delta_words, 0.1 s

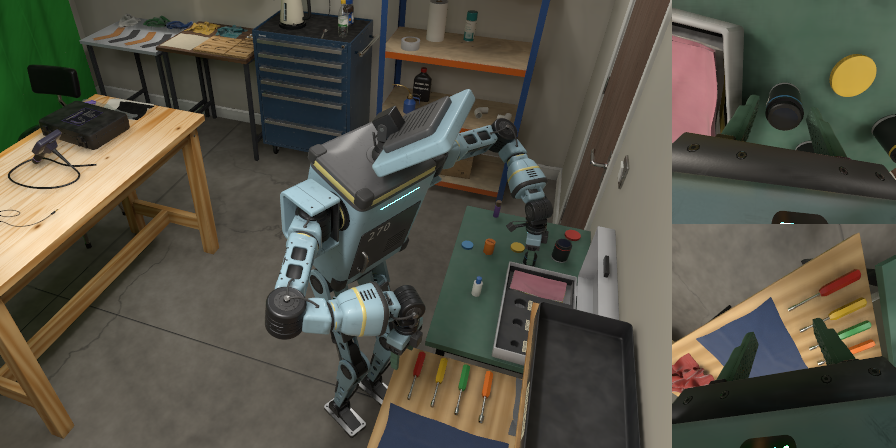R 179 1213 914, 1 100 0, 59 0 81, 70. L 706 1329 1441, 9 100 -3, 36 0 93, 60. Base. Camera 2192, 0 63 77, 100 0 0

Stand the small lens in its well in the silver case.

L right 1 away 1 close 6 B500500500
